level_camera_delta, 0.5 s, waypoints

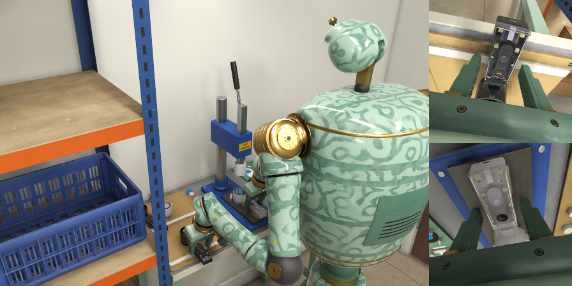R 142 896 1199, -15 97 21, -82 0 -57, 52. L -53 910 990, -14 96 24, -85 1 -53, 52. Base. Camera 930, 0 47 88, 100 0 0

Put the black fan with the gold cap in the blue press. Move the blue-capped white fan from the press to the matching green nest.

R499512503500500500500 L498513504500500500500 B500500500
